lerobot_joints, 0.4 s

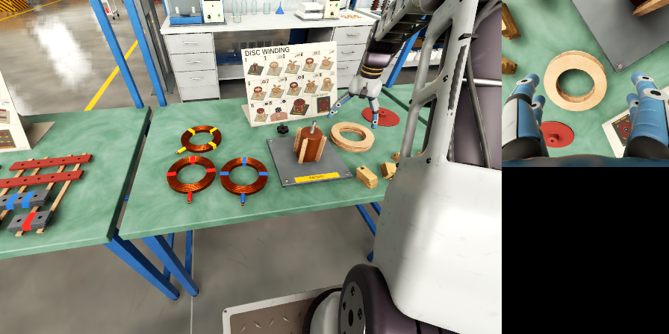R joints 27 41 80 0 60 -82, 864 -293 965, -1 1 -100, 58 82 0, 126, tips 18 -74 147, 18 74 147, -18 74 147, -18 -74 147. Torso joints 402. Base. Camera 294 176 1374, 68 -12 -72, -17 -99 0
{"j1.pos": 26.9, "j2.pos": 41.0, "j3.pos": 79.9, "j4.pos": 0.1, "j5.pos": 59.7, "j6.pos": -81.6, "grip.pos": 100, "thumb_x.pos": 18.4, "thumb_y.pos": -73.8, "thumb_z.pos": 146.7, "index_x.pos": 18.4, "index_y.pos": 73.7, "index_z.pos": 146.7, "middle_x.pos": -18.4, "middle_y.pos": 73.7, "middle_z.pos": 146.7, "ring_x.pos": -18.4, "ring_y.pos": -73.7, "ring_z.pos": 146.7, "t1.pos": 401.6, "forward.pos": 0.0, "left.pos": 0.0, "turn_left.pos": 0.0}

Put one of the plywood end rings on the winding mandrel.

{"j1.pos": 29.3, "j2.pos": 49.0, "j3.pos": 73.6, "j4.pos": 0.1, "j5.pos": 57.5, "j6.pos": -79.2, "grip.pos": 100, "thumb_x.pos": 18.4, "thumb_y.pos": -73.8, "thumb_z.pos": 146.7, "index_x.pos": 18.4, "index_y.pos": 73.6, "index_z.pos": 146.7, "middle_x.pos": -18.4, "middle_y.pos": 73.6, "middle_z.pos": 146.7, "ring_x.pos": -18.4, "ring_y.pos": -73.6, "ring_z.pos": 146.7, "t1.pos": 401.6, "forward.pos": 0.0, "left.pos": -0.2, "turn_left.pos": 0.0}
